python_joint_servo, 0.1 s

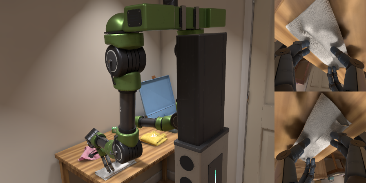R joints -13 0 85 33 -63 153, 442 -43 32, -29 21 -94, -77 -62 10, 49, tips 0 -34 145, 12 33 147, -12 32 146. L joints -11 -1 87 33 -63 152, 437 58 31, -28 -21 -94, 78 -62 -10, 51, tips 0 35 146, 12 -34 147, -12 -34 147. Torso joints 745. Base. Camera -572 842 782, 68 -70 -24, -73 -69 -5
right.servo_j([-0.234, 0.008, 1.488, 0.569, -1.093, 2.676])
right.gripper.move(0.049)
right.move_thumb(0.000, -0.034, 0.145)
right.move_index(0.012, 0.033, 0.147)
right.move_middle(-0.012, 0.032, 0.146)
left.servo_j([-0.199, -0.018, 1.515, 0.578, -1.104, 2.650])
left.gripper.move(0.051)
left.move_thumb(0.000, 0.035, 0.146)
left.move_index(0.012, -0.034, 0.147)
left.move_middle(-0.012, -0.034, 0.147)
torso.move(0.745)
base.move(0.000, 0.000, 0.000)

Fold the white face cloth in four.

right.servo_j([-0.233, 0.022, 1.432, 0.582, -1.071, 2.646])
right.gripper.move(0.050)
right.move_middle(-0.012, 0.033, 0.146)
left.servo_j([-0.197, -0.004, 1.459, 0.593, -1.080, 2.627])
left.gripper.move(0.053)
